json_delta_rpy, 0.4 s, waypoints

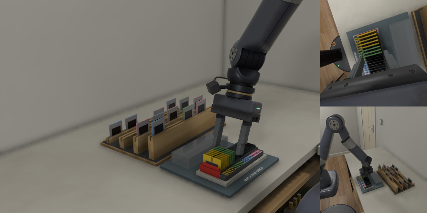R 429 20 67, -4 31 -95, 99 14 0, 56. Base. Camera -107 641 458, 75 -58 -33, -62 -78 -3

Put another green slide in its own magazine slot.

{"arm": {"position": {"x": 19.3, "y": -4.2, "z": 42.9}, "rotation": {"roll": -2.0, "pitch": 1.0, "yaw": -9.2}}, "base": {"forward": -0.1, "left": 0.0, "turn_left": 0.0}}
